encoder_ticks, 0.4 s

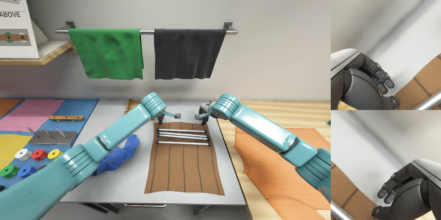R joints 58 35 -56 98 29 -76 51, 593 -183 803, 0 0 -100, 100 -1 0, 16, tips 15 31 124, 21 62 125, 4 62 125. L joints 57 6 -52 84 11 -85 50, 598 24 803, 0 0 -100, -100 1 0, 16, tips 15 -31 124, 21 -62 126, 4 -62 125. Torso joints 233. Base. Head 0 45. Camera 180 0 1289, 71 0 -71, 0 -100 0
2710,2446,1416,3166,2374,1186,2631,16,15,31,124,21,62,125,4,62,125,2697,2112,1456,2998,2171,1085,2616,16,15,-31,124,21,-62,126,4,-62,125,233,0,0,2048,2049,2559

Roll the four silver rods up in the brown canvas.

2700,2442,1410,3155,2359,1198,2632,16,15,31,124,21,61,125,4,62,126,2686,2112,1452,2985,2163,1106,2620,16,15,-31,124,21,-63,126,4,-62,125,233,0,0,2048,2050,2559
